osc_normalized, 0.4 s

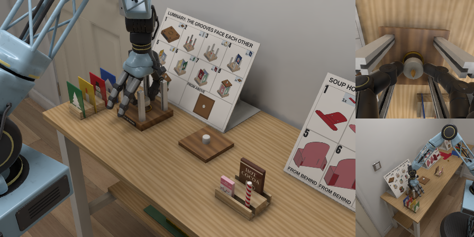R 679 82 70, -1 1 -100, -97 25 1, 33, tips 0 -32 176, 30 113 166, 0 25 178, -30 113 166. Camera -317 -746 875, 68 47 -57, 57 -82 -1

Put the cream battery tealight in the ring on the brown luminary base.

[0.001, 0.000, -0.074, 0.000, 0.000, 0.000, 0.76, 0.000, 0.000, 0.000, 0.000, 0.000, 0.000, 0.000, 0.000, 0.000, 0.000, 0.000, 0.000]
